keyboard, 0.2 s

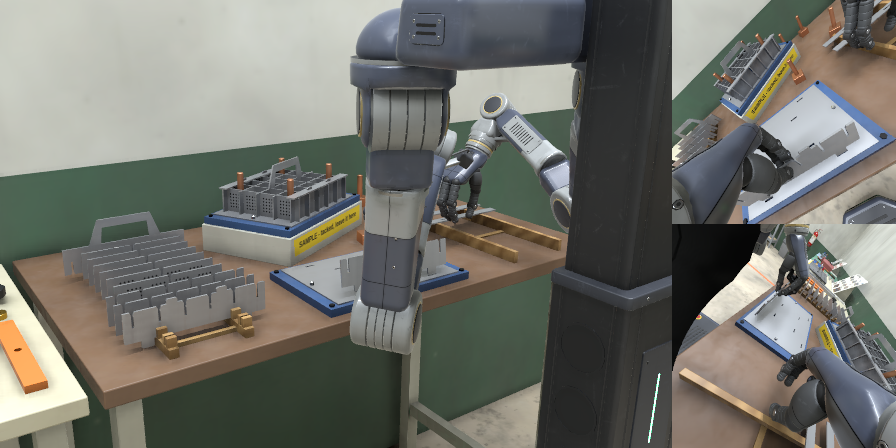R 269 429 1450, 0 100 0, -83 0 -56, 32, tips 15 23 125, 23 70 125, 6 70 125, -10 40 67, -22 39 60. L 110 427 1203, 5 100 -6, 56 -7 -83, 0, tips 15 -42 124, 23 -53 126, 6 -54 125, -9 -40 61, -18 -34 62. Base. Camera 505, 0 30 95, 100 0 0

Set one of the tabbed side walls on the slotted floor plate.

-
